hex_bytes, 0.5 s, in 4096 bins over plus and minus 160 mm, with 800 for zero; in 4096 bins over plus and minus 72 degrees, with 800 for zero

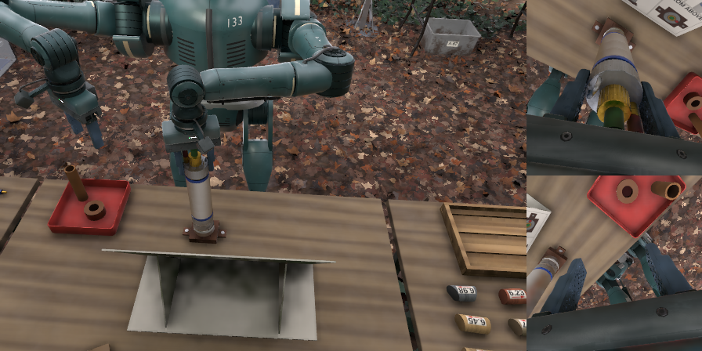R -372 589 664, 1 100 0, -78 1 62, 67. L -125 620 605, 1 100 0, -97 1 -24, 53. Base. Camera 1633, 3 73 69, 100 -4 0

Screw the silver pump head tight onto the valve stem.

80080080080080080064D8057FD8038007FCE369A7800800800
